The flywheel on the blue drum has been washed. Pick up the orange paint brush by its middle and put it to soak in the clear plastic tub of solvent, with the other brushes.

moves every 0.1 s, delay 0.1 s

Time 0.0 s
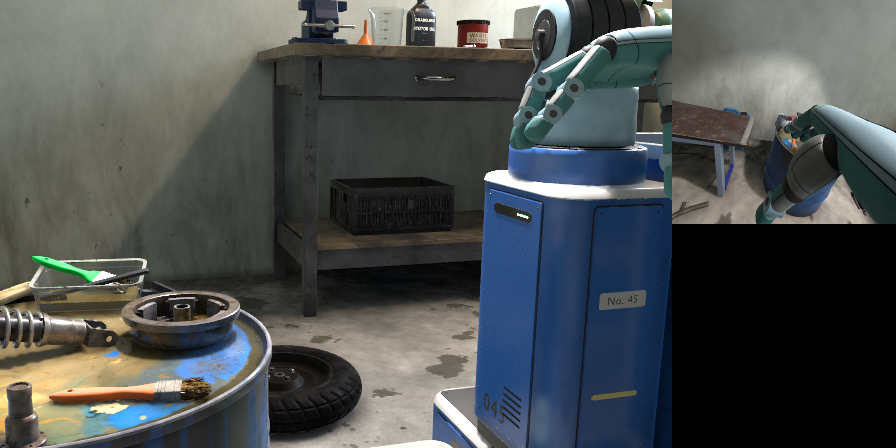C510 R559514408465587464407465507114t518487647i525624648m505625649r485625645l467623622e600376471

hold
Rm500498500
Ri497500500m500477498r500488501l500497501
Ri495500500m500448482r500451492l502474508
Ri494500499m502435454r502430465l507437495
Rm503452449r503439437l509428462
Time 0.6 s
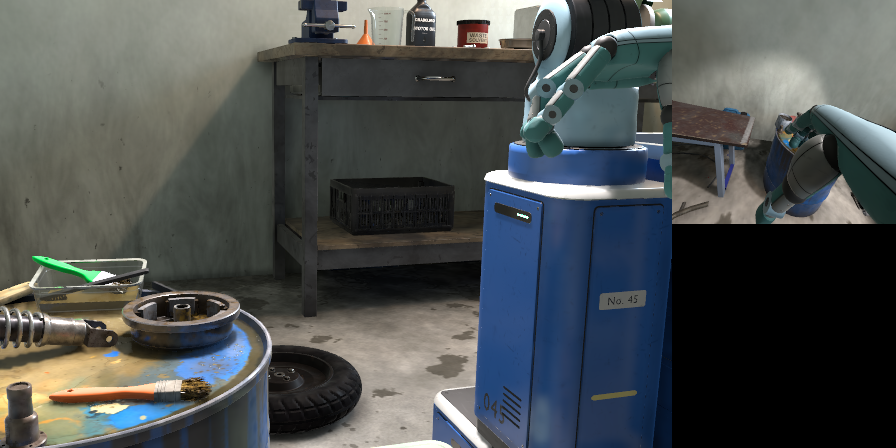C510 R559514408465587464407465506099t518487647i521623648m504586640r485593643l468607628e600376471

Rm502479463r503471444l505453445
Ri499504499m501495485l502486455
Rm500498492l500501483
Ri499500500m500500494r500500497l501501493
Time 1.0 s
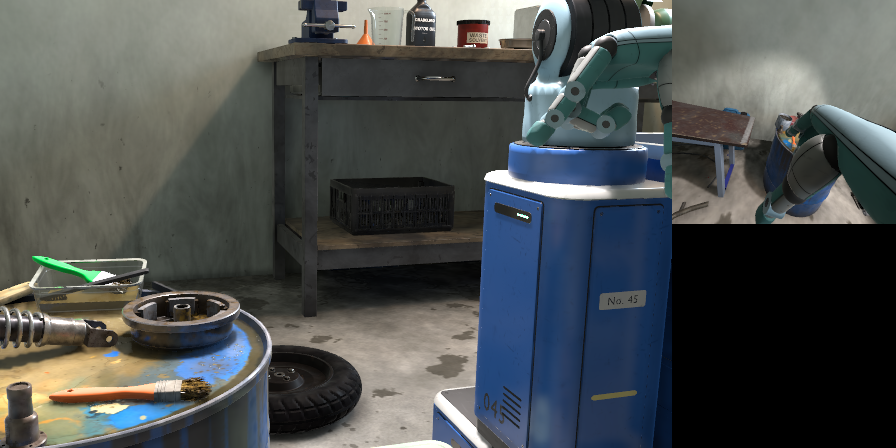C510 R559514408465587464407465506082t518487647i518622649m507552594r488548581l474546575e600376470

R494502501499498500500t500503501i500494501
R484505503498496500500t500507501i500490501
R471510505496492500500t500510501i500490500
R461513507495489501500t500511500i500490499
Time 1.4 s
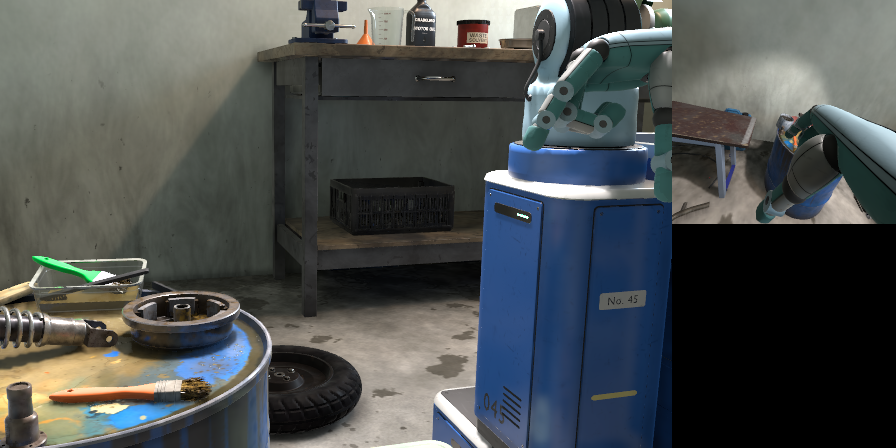C510 R556515408466586462406465505073t518492648i518614649m507552588r488548578l475547571e599377471

R453517509494485501500t500511500i500490500
R447520511493482502500t500511500i500490498
R445522512493480503500t500510499i500489492
R446522512494480504500t500510495i500489486
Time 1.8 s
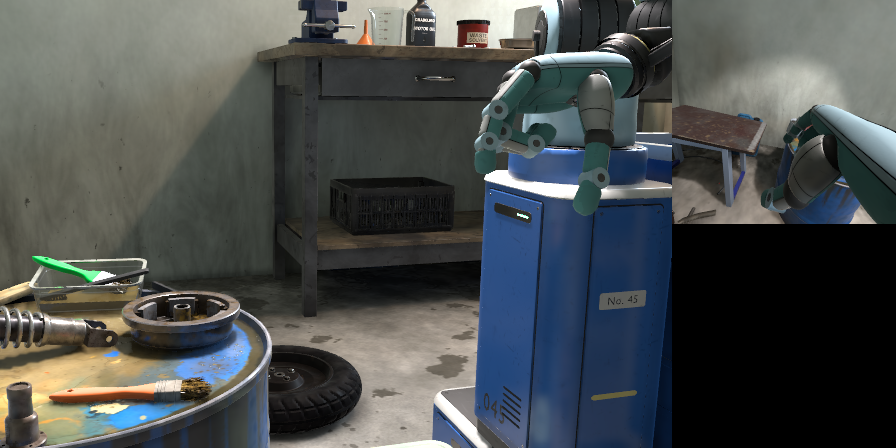C510 R541520410472583452407463491053t518506648i518601648m507552588r488548578l475547571e589380470

R447522511495481504500t500511488i501490483
R447522510497481504500t500511483i501491488
R447523510499481504500t501508485i501496494
R445523510500480504500t501506491i501497499
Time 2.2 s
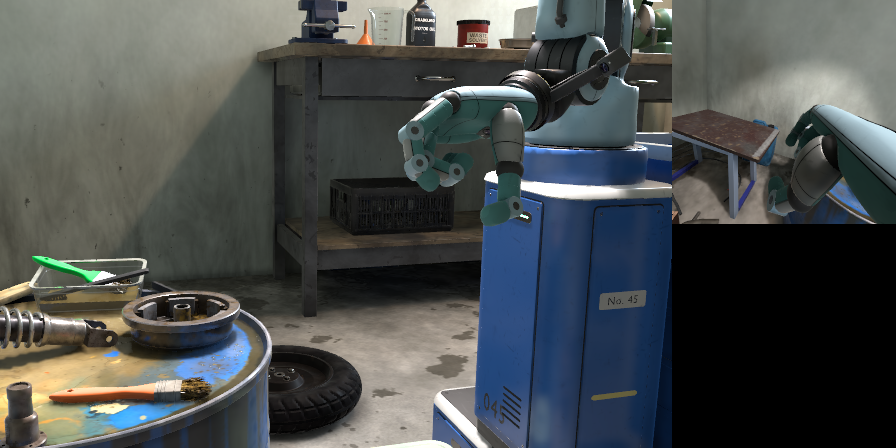C510 R524527413479580444413459473031t519520634i519587630m507552588r488548578l475547571e570387470

R443524510502480504500t501505496i501497500
R440525510504479503500t500503499i500497500
R437527510506478502500
R434528510508477500500t500502500
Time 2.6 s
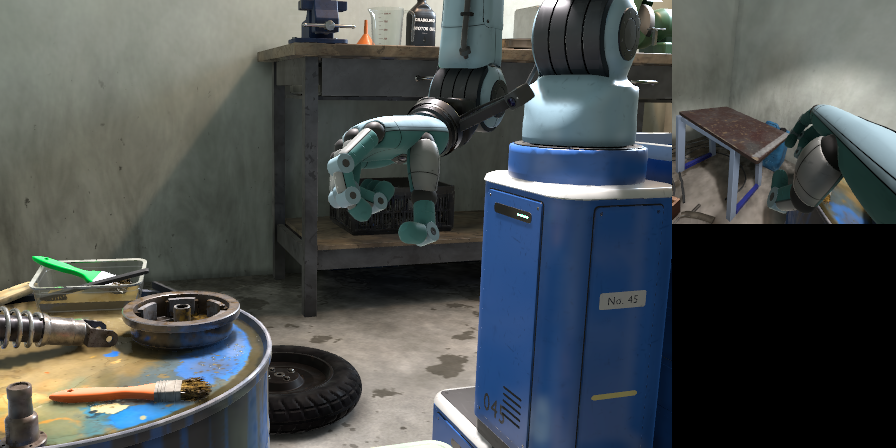C510 R507535415489581442423457454024t519526628i520584629m507552588r488548578l475547571e548395474

R434529510509477499500t500501500i500499500
R435529510511478497500t501504499i501495499m500500498r500500498l500500498
R437530509512478496500t501500500i500499500m501500500r500501500l500499500
R439530508512479494500t500501500i500501500m500500501r500500501
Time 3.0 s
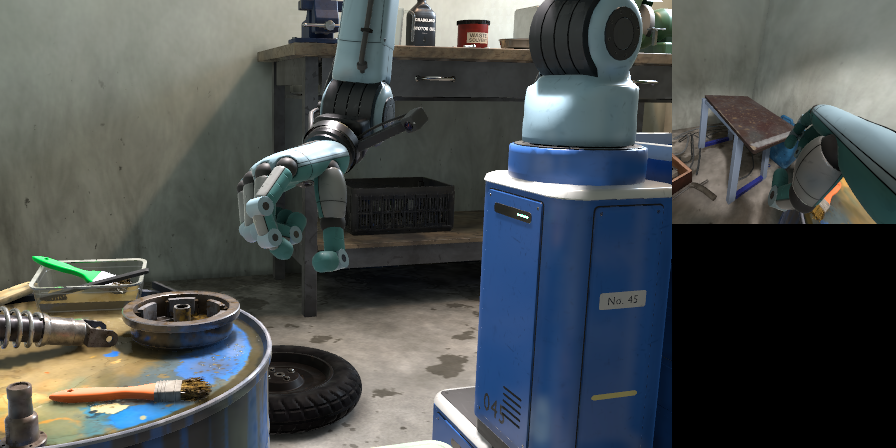C510 R488544418505586450436464432020t520528628i520581629m507552587r488548577l475547570e527402482

R441530508512479493500m500500501
R443530507512480491500
R444531507512480490500
R445533507511481489500
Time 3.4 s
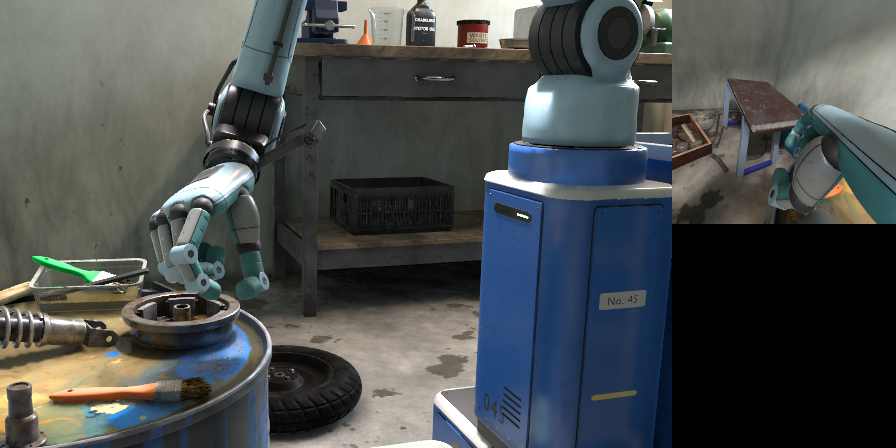C510 R470554421523591464452478415021t520528628i520583629m507552588r488548579l474546571e510409485

R446536507510483490500
R448538508508487492500
R454536507505491494500
R461533506
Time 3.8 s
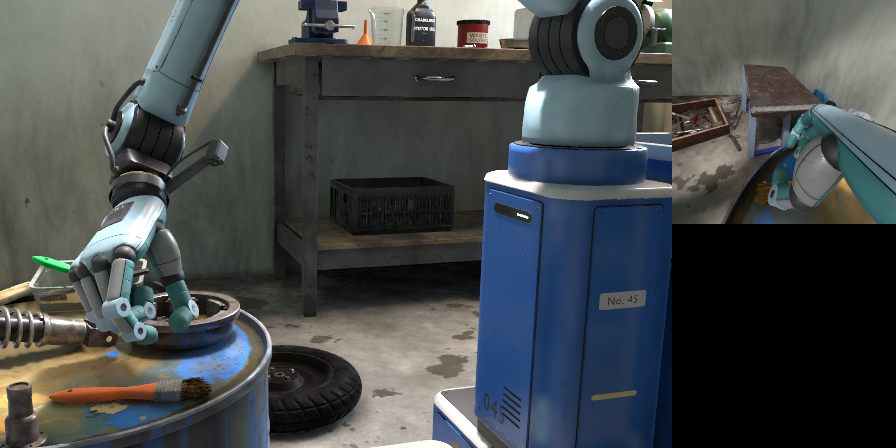C510 R454565423538590479466492406021t520528628i520583629m507552588r488548579l474546571e494424485

R470526505
R478520503
R486512502
hold
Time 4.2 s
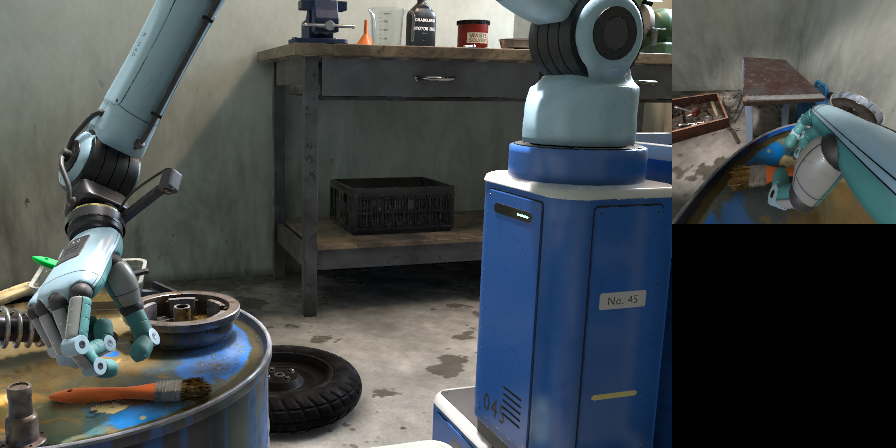C510 R444574425541589481469494405021t520528628i520583629m507552588r488548579l474546571e486436485

hold
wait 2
R501500500
R502501500
R503503501
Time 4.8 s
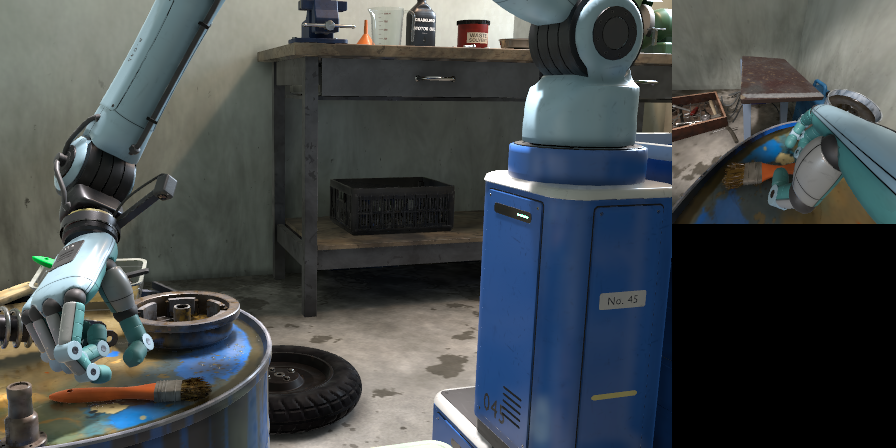C510 R443575425540590481469494405021t520528628i520583629m507552588r488548579l474546571e485438486

R503504501
R503505501
R503505501
R503505501501500501500
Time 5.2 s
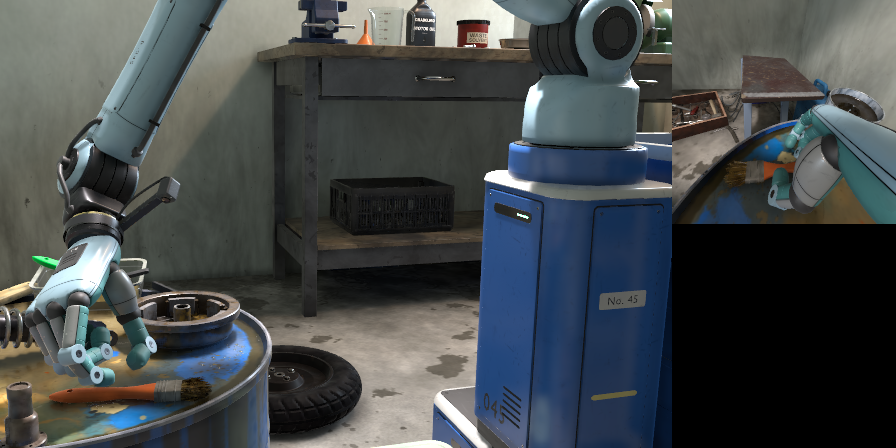C510 R444576425540590481469494405021t520528628i520583629m507552588r488548579l474546571e485439486

R502505501
R502506501
R501507500500500500500
R501507500
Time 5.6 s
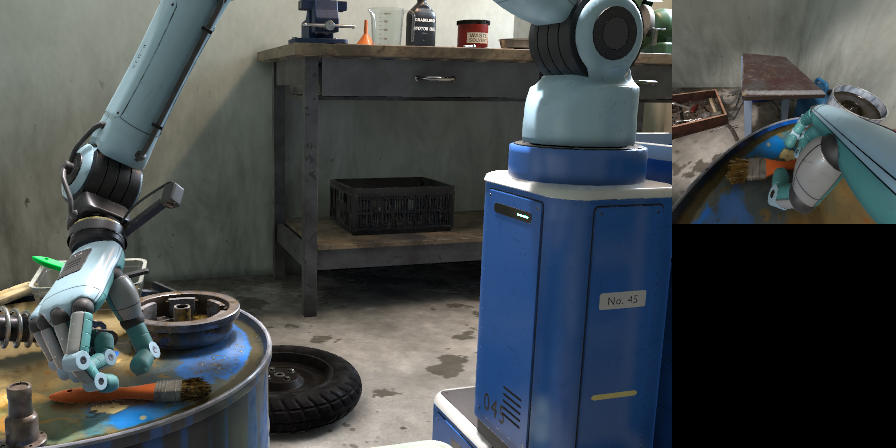C510 R445578426539590482469494405021t520528628i520583629m507552588r488548579l474546571e485439485

R500507500
R500507500
R499507500
R500506500
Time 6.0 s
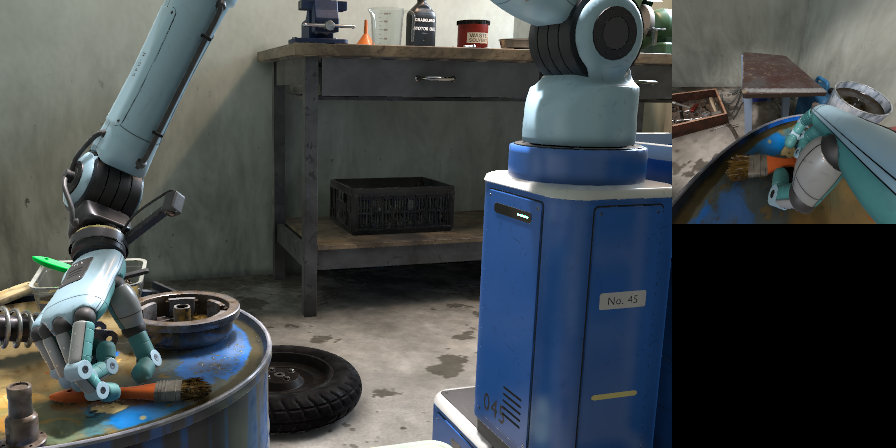C510 R445580426540590481469494405021t520528628i520583629m507552588r488548579l474546571e485441485

R500506500
R500506500
R500506500
R500507500
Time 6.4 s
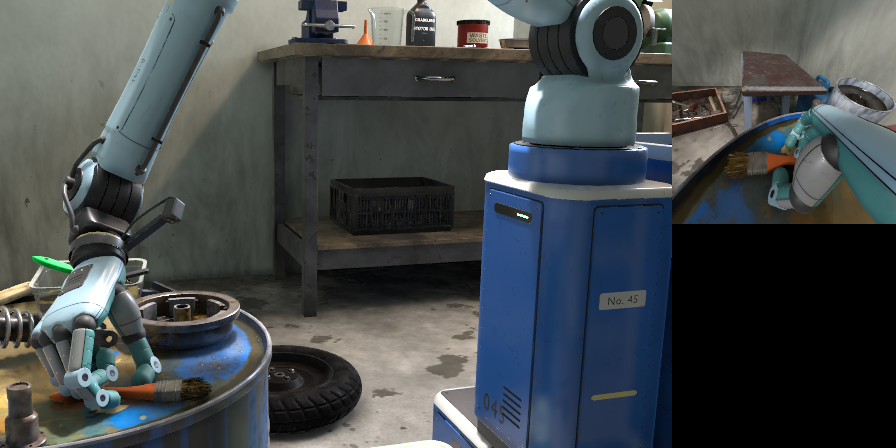C510 R445582426540590481469494405021t520529628i520583629m507552588r488548579l474546571e484443485

R500500500
Rt499499501
Rr500501500
hold
R501500501t499499501
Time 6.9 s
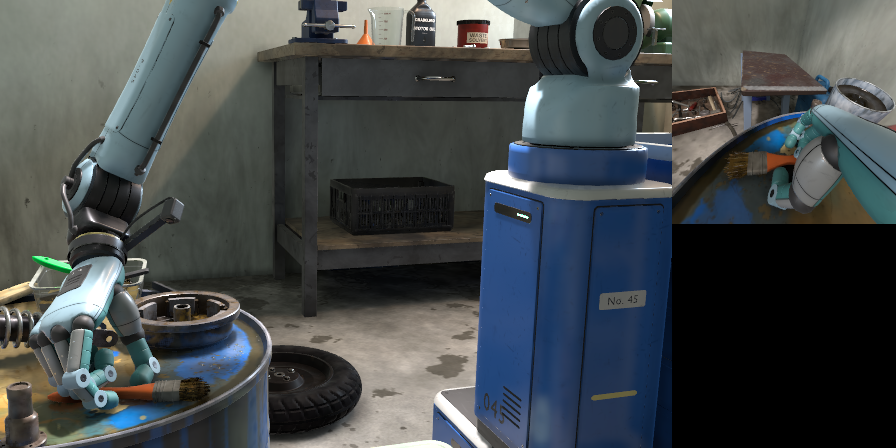C510 R445582426539590482469494405021t520529628i520583629m507552588r488548579l474546571e484443485

hold
Rt500501500i500498500
Rt500505500i500495500
hold
Rt500504500i500495500
Ri500495500
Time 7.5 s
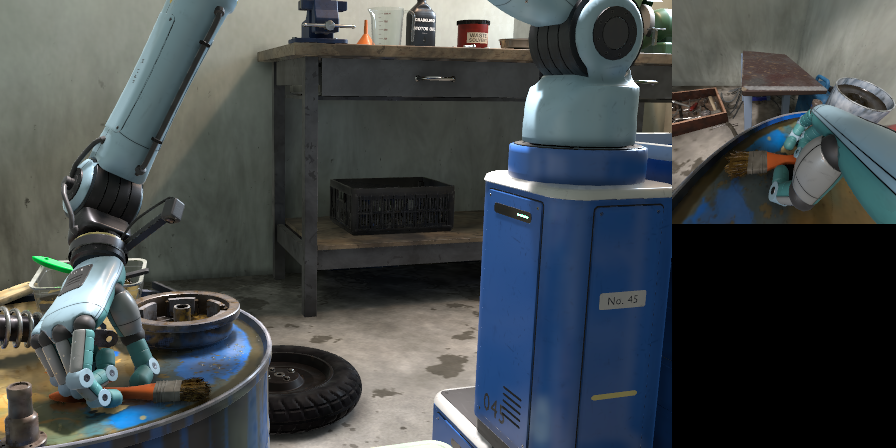C510 R445582426540590482469494405015t520533628i520579629m507552588r488548579l474546571e484443485

Ri500495500
Rt500502500i500495500
Rt501503500i501495500
Rt501504500i501495500
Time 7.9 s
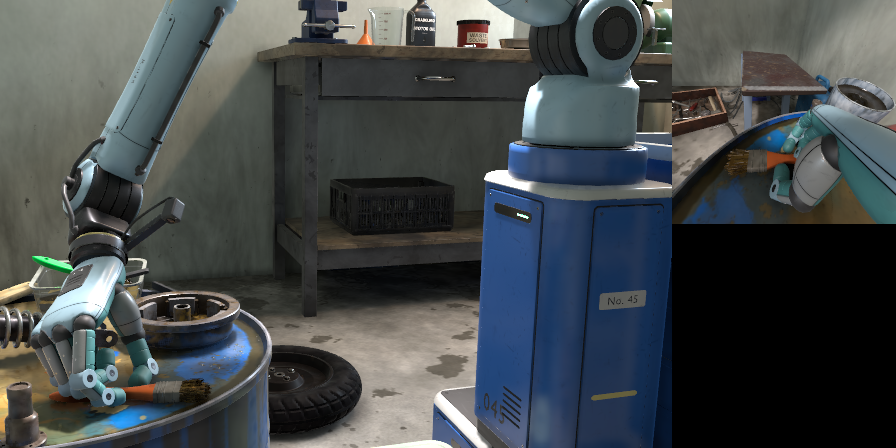C510 R445582426540590481469494405010t520535628i521574630m507552588r488548579l474546571e484443485

Ri500495500
R501501500t500501499i500498499
Rt500506497i501494496m500500497r500500497l501501498
R500502500t501510495i502490494m500500496l501501497
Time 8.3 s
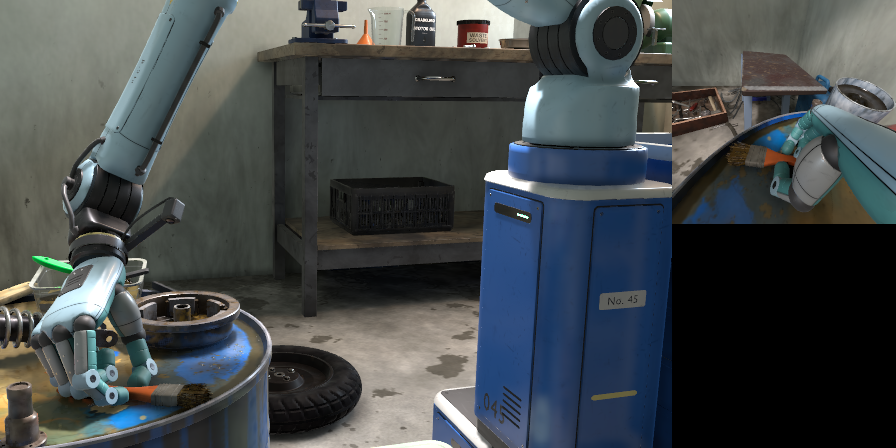C510 R445582426540590481469494405006t521537628i521570630m507552588r488548579l474546571e484443485

R500502500t501511496i502490495r500500496
R500503500t501512495i502489495m500500496r500500497l501501497
Ri502489495m500500496r500500497l501501497
Rm500500496r500500497
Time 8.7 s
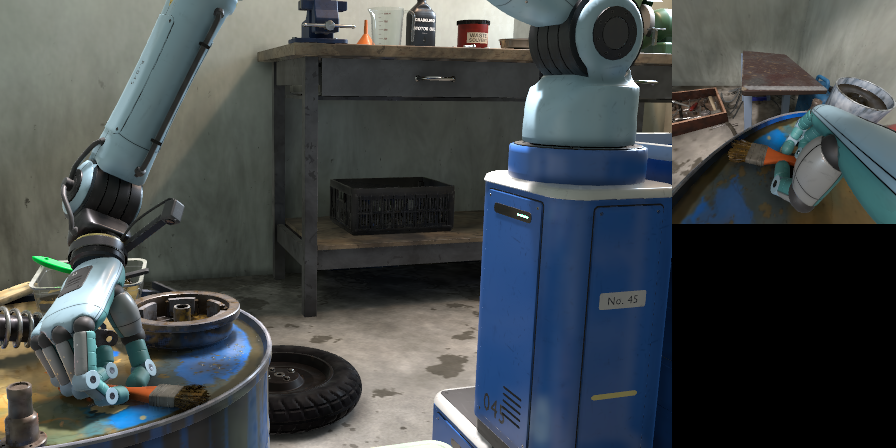C510 R445582426540590481469494405004t521538627i522569629m508552583r488548574l475547567e484443485

Rm500500496r500500497l500500497
Rm500500496r500501497l500500497
hold
Rm500501497r500501497l500501497
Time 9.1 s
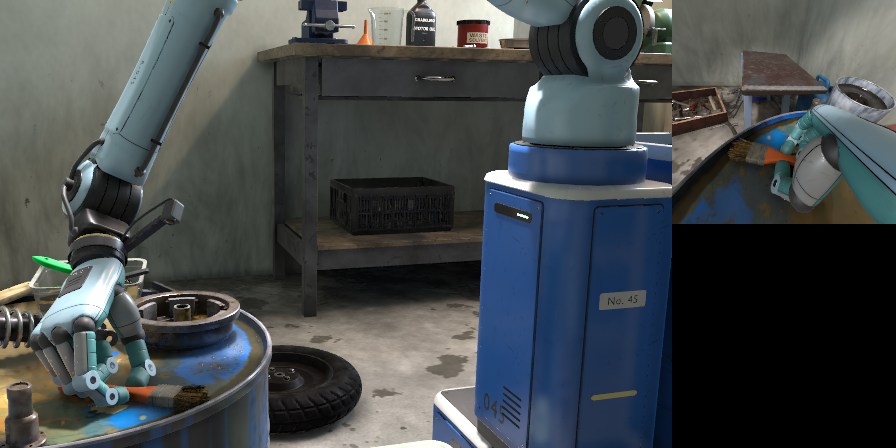C510 R445582426540590482469494405003t521539627i522569629m508552578r488549571l475548564e484443485

hold
Rm500501498r500501497
Rm500501499l500501499
hold
R500498500r499502499
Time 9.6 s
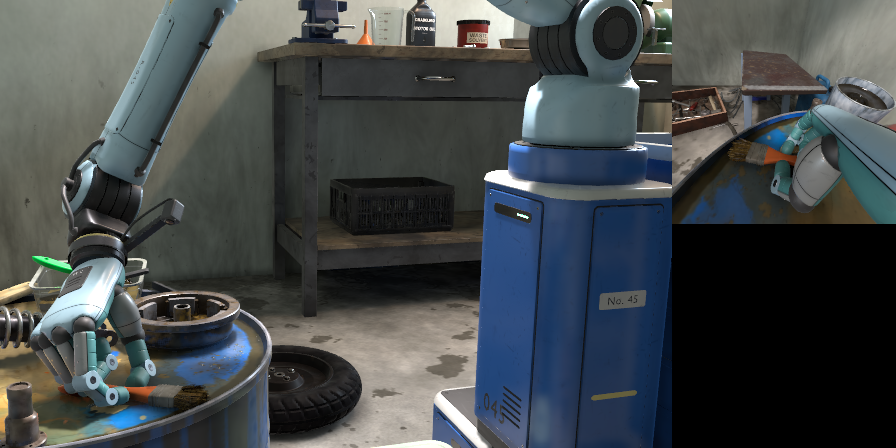C510 R445582426539590482469494405004t521539627i522569629m508553575r488550567l474549561e484443485

R501495500
R501488502499502501500
R500479504497504501500t501507497i502492496
R499472507495507501500t501508497i502491496
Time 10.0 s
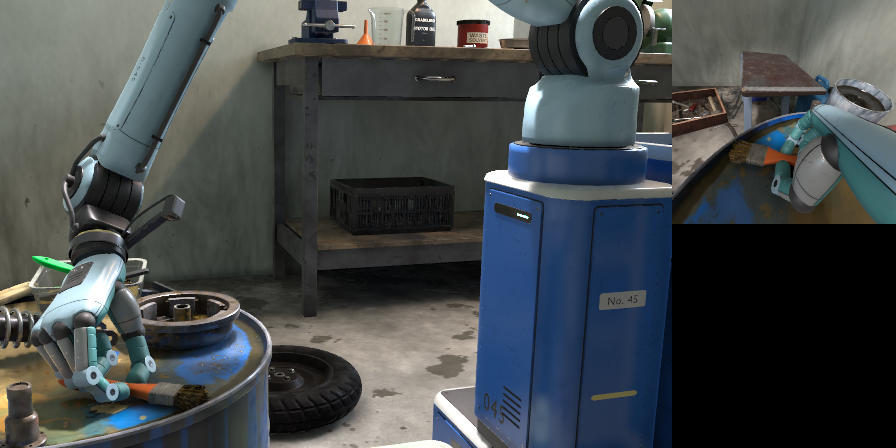C510 R445580426539590481468494405004t521539627i522569629m508554575r488551567l474550561e484442485

R498470509492511501500t501505498i501495497m500500499r500500499
R498471511490515500500t500504498i500496498
R498473512488519500500
R497474514488521501500
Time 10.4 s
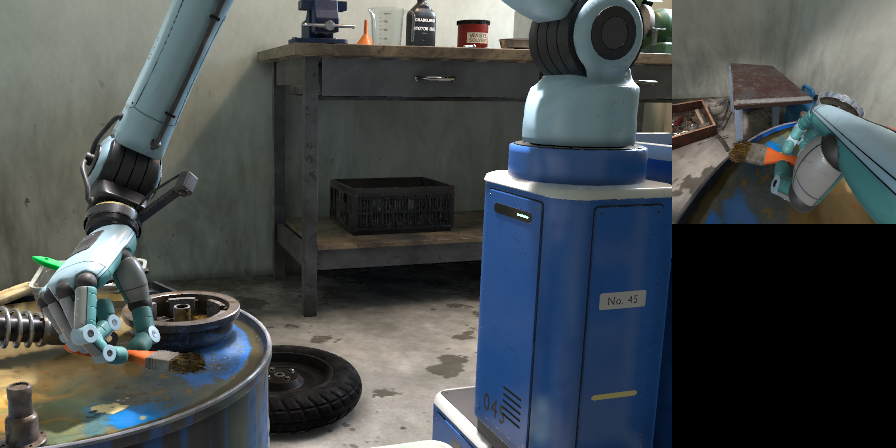C510 R444571428535588469457486411005t521539628i522569629m508554574r488551566l474550560e487435489

R497476516489523502500t500505498i501495497
R498477517490523502500t500506498i501494497m500500501
R498478518491524503500
R498479518493524504500t500508497i501493497
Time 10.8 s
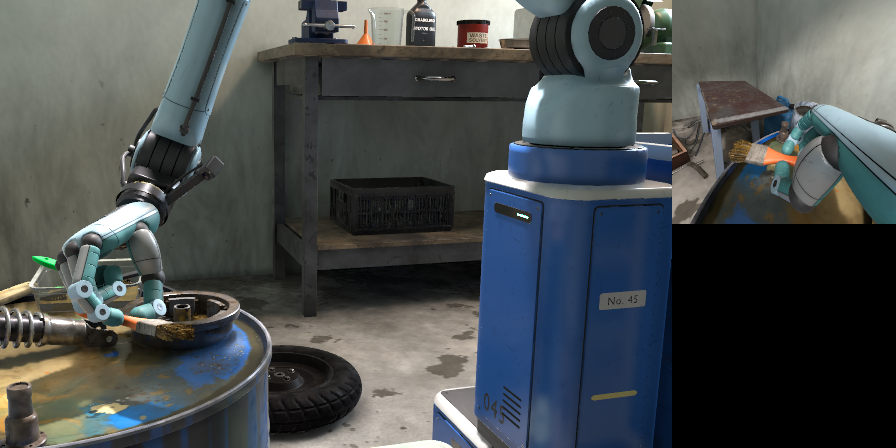C510 R443563432524584451437475427005t521538628i522569629m508554574r488551566l474550560e490428495

R497479519495525505500t501509496i502492496
R496480520497525506500t501510496i502490495
R496481521499525507500t501511495i502489494
R496482522501525508500
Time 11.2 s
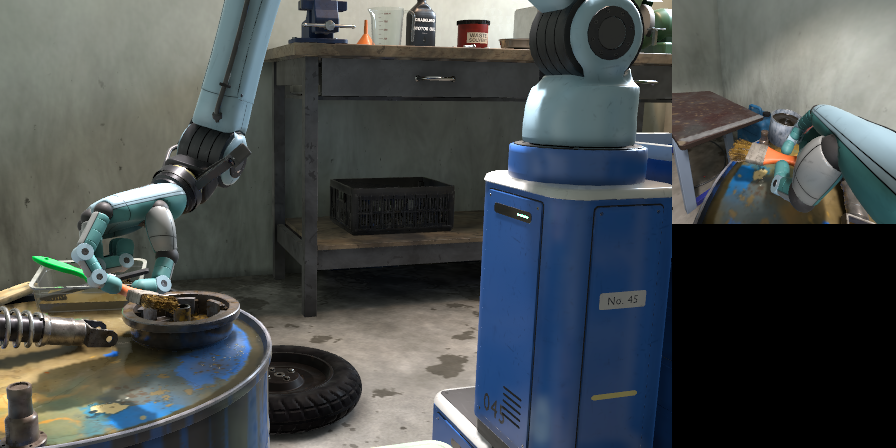C510 R441556438504581442421467448004t521539628i522569630m508554575r488551566l474550560e496421498

R496484523503525509500t501513495i503488494
R496485523505524509500
R495486523507524509500
R494487523508523509500
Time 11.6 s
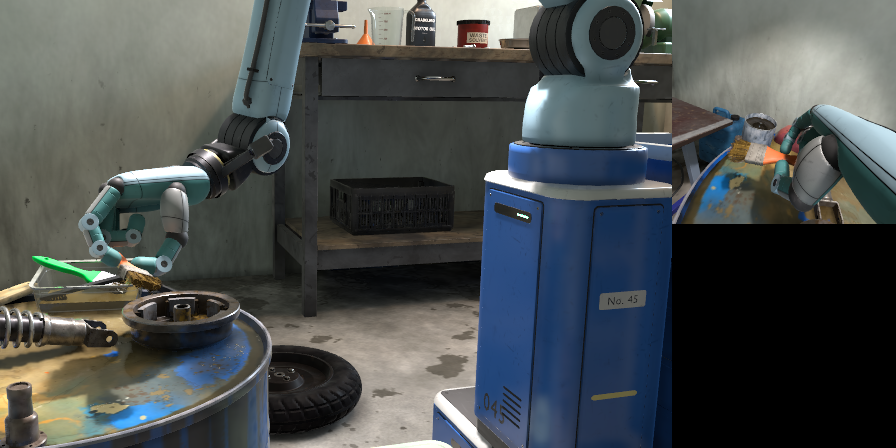C510 R438551445481582446414460469004t522540628i525569630m508554575r488551566l474550560e504415498

R494488523510523509500
R494490523511522509500
R494491523512522509500
R493492523512522508500
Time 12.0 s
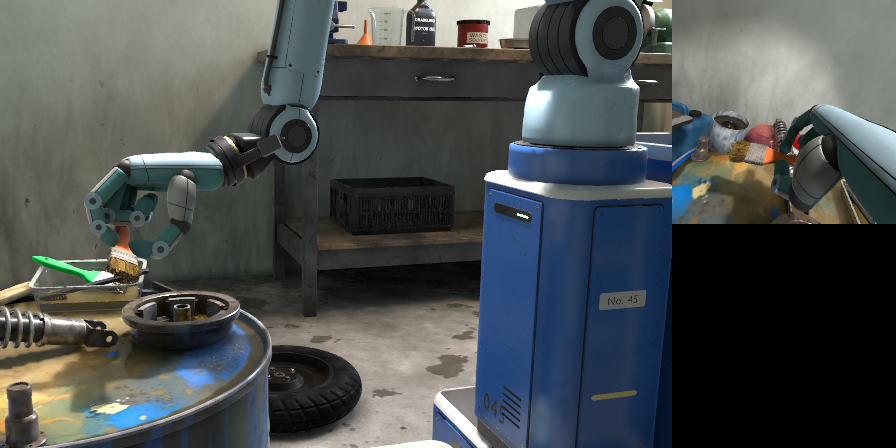C510 R435547454462584462412454487003t522540628i525568630m508554575r488551566l474550560e510410494

R493492522513522508500
R492494522513522507500
R492496521514522506500t501512494i499487493
R491497521513523505500
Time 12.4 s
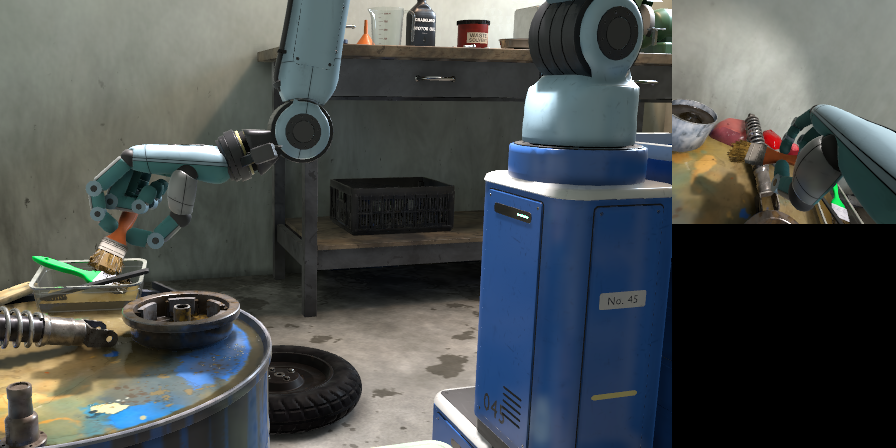C510 R432545463448584484415448501003t522540628i525568630m508554575r488551566l474550560e514409488

R491497521513523504500
R490498520512524503500
R490498520512524502500
R489499520510525502500
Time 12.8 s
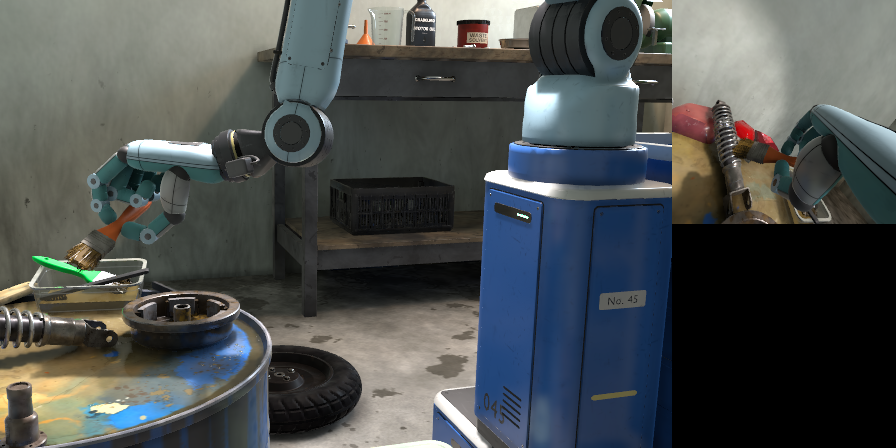C510 R429544471444582508419443515004t522540628i522568630m508554575r488551566l474550560e515410482

R489500520509525501500
R489501519507525500500
R488501519506526499500
R488501518504526498500
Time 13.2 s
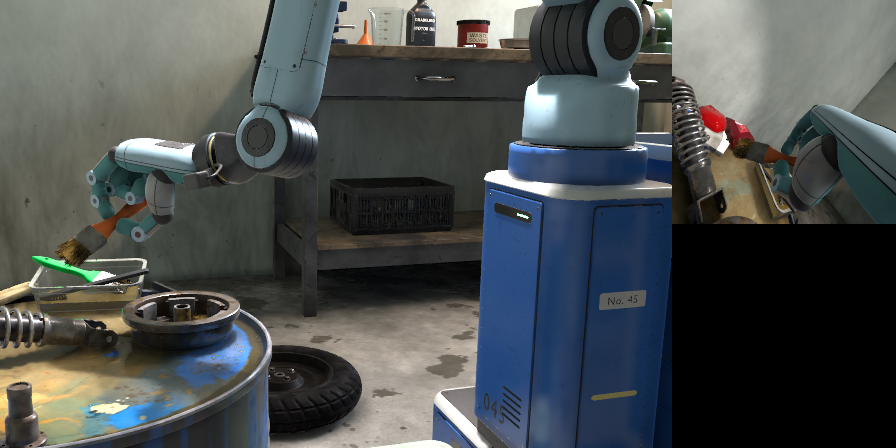C510 R427544479449580531425441531004t522540628i522568630m508554575r488551566l474550560e513414476

R488501518502526497500
R488501518500526497500
R488502518498526496500
R488503518496526496500
